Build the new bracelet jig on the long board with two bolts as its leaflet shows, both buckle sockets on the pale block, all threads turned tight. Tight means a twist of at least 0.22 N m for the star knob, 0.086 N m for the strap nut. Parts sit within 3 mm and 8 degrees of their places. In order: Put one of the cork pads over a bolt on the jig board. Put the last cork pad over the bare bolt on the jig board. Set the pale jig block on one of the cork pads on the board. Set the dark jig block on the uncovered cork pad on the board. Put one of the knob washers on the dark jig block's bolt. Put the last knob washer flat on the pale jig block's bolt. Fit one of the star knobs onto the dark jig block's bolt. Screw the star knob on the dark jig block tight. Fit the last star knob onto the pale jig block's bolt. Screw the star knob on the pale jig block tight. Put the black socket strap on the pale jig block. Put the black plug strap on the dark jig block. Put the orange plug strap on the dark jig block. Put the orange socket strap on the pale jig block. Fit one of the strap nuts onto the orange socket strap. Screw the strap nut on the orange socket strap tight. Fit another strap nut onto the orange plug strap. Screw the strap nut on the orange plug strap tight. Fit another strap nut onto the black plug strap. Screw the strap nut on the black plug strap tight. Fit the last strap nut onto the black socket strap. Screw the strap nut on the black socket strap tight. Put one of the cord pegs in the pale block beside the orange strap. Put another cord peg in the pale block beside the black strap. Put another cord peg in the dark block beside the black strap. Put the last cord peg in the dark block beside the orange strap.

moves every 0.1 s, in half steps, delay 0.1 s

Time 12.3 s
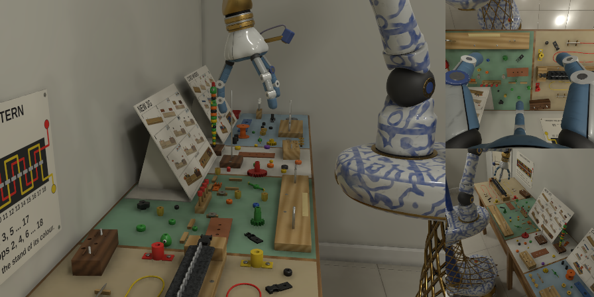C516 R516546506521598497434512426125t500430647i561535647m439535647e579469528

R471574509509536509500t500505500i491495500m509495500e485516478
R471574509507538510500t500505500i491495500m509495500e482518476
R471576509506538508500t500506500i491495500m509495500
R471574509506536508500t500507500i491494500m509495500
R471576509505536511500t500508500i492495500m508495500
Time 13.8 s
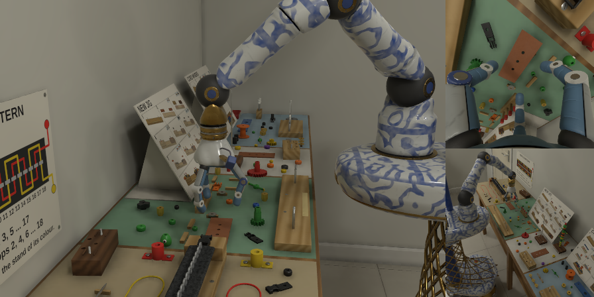C516 R495604513500600500401500512080t500452647i541524647m459524647e559491513

hold
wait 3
R500500500
hold
hold
R500524500
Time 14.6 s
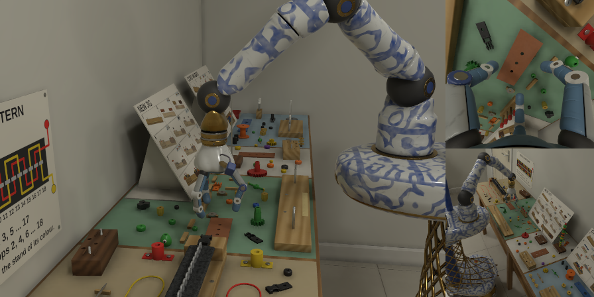C516 R495605513500600500401500512080t500452647i541524647m459524647e559492513

R497546499
R496548497
R497542499500500500500
R500532500
R500520500
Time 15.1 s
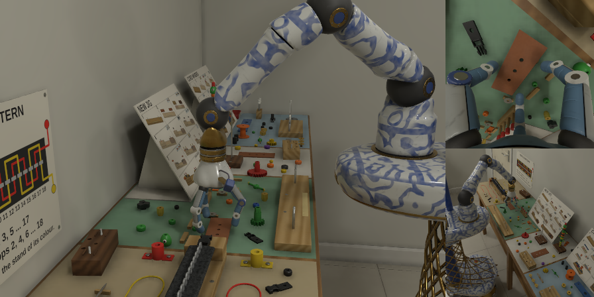C516 R494616513500600500401500512080t500452647i541524647m459524647e554499512

R500510500
hold
hold
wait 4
Rt500506500i495497500m505497500
Rt500511500i490494500m510494500
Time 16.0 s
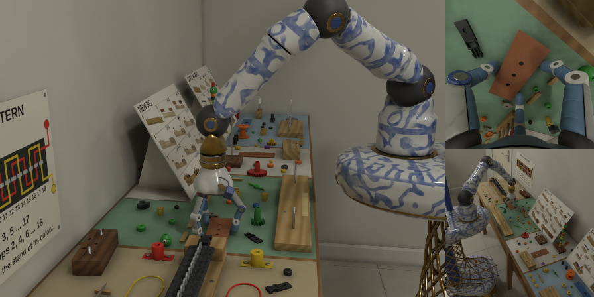C516 R494618513500600500401500512079t500452647i541524647m459524647e553500512

Rt500512500i490494500m510494500
Rt500501500i499499500m501499500
Rt500504499i495496498m501497499
Rt500506498i492493497m504495498
Rt500508498
Rt500510498i488492497m507494498
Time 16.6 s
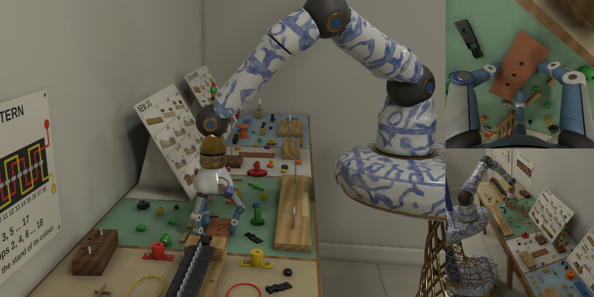C516 R494618512500600500401500512066t500458646i537522647m467520646e553500512

Ri488491497
Rm504495499
Rt500505500i492494499m503497500
R504494503t500502500i491494498m503497500
R504478503t500503500i489494498m504496499
R503456501i494496498
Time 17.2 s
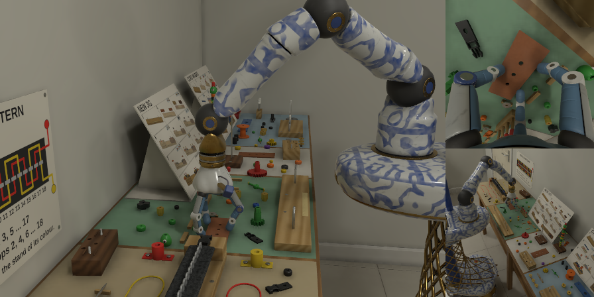C516 R494616513500600500401500512056t500463646i531518646m471519646e554498512

R510434502i496497499m504496499
R536428510
R573442518502502499500
R598454524502504499500
R608460526501504497500m502497499e578432518
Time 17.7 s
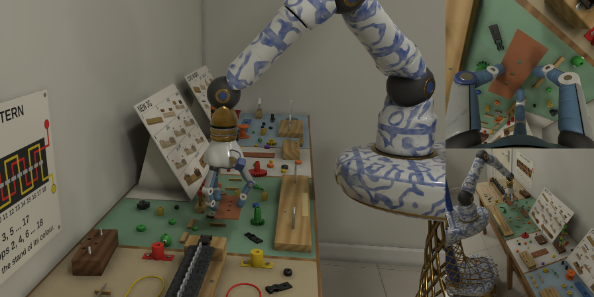C516 R506601515499600500401499513053t500462646i527518645m473518645e568481516

R602464524501504497500e574442520
R590470521e565450524
R563486516501502497500e542470518
R533510509
R511518504
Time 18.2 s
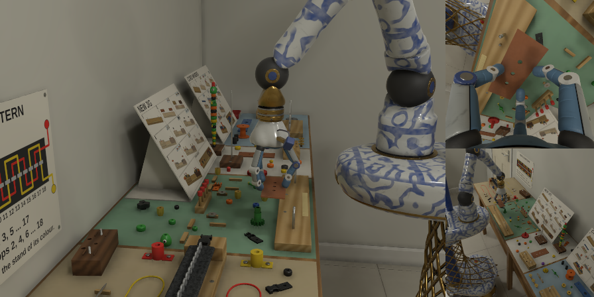C516 R528594521499600500401499516053t500462646i527518645m473517645e582470521

hold
hold
hold
hold
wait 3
R509504482
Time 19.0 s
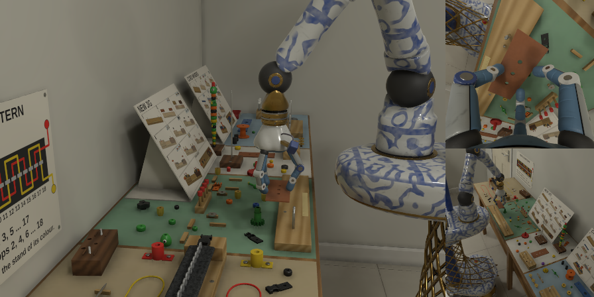C516 R529596521500600500401500516053t500462646i527518645m473517645e581471520

R519508466499500498500
R526510461
R526510461499500498500
R521510465
R517510474497500499500
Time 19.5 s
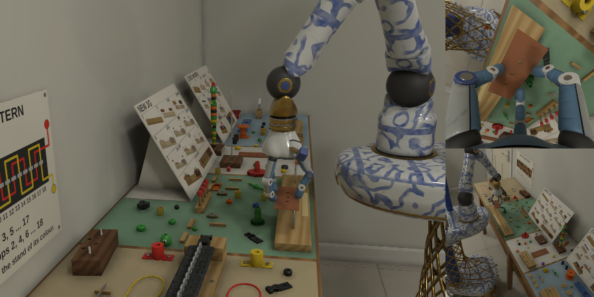C516 R534598512501600500401502516053t500462646i527518645m473517645e584472516

R510512484
R505512496
R500512500
R500510500
R500506500
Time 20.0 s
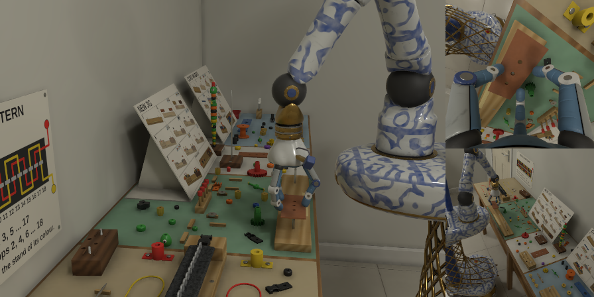C516 R536602509502600499401502516053t500462646i527518645m473517645e582473515

hold
hold
hold
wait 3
R500516500
R500534500
